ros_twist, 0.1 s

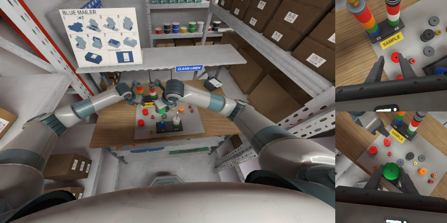R 544 -2 256, 36 22 -91, 53 -85 1, 49. L 689 154 142, 39 -14 -91, -33 -94 0, 45. Base. Head -5 54. Camera 130 -5 798, 58 -5 -81, -9 -100 0

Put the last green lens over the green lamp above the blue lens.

right_twist: {linear: {x: 0.000, y: -0.003, z: -0.040}, angular: {x: 0.00, y: 0.00, z: 0.00}}
right_gripper: {position: 0.044}
left_twist: {linear: {x: 0.000, y: 0.000, z: 0.000}, angular: {x: 0.00, y: 0.00, z: 0.00}}
left_gripper: {position: 0.045}
cmd_vel: {linear: {x: 0.000, y: 0.000}, angular: {z: 0.00}}
head: {pan: 0.00, tilt: 0.00}
